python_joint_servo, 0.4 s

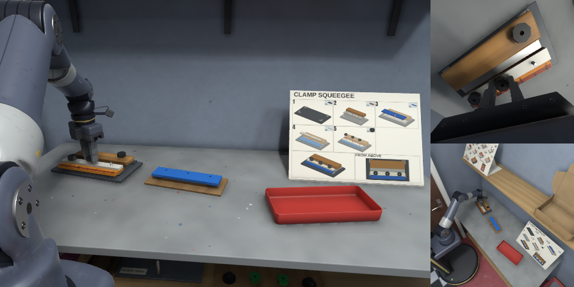R joints -18 63 52 0 65 -135, 633 186 57, 0 0 -100, -45 -89 0, 28. Torso joints 528. Base. Camera -174 -291 458, 92 7 -38, 8 -100 1
arm.servo_j([-0.313, 1.103, 0.913, -0.004, 1.127, -2.360])
arm.gripper.move(0.028)
torso.move(0.528)
base.move(0.000, 0.000, 0.000)

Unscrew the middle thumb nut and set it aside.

arm.servo_j([-0.313, 1.100, 0.911, -0.006, 1.132, -2.736])
arm.gripper.move(0.024)
